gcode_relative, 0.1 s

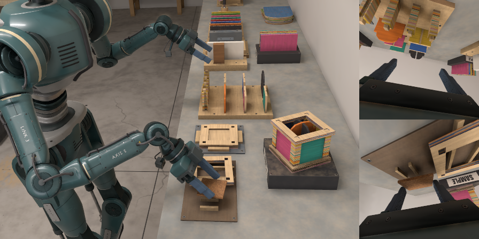R 568 -183 45, 70 1 -71, -1 100 0, 70. L 422 442 166, 80 14 -58, -18 98 0, 110. Base. Camera 759 -1009 758, -27 82 -51, 96 27 -6

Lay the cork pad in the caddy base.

T1 G91 G1 X-2.8 Y20.7 Z3.1 A0.0 B0.0 C0.7 S66.4
